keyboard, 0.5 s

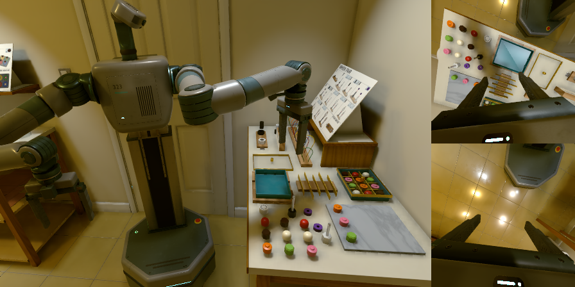R -518 557 602, 0 100 0, 98 0 18, 128. L 249 418 785, 0 100 0, -38 0 93, 88. Base. Camera 635, -3 45 89, 100 6 0

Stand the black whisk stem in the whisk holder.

L> a2 f23 s33 q19 x60
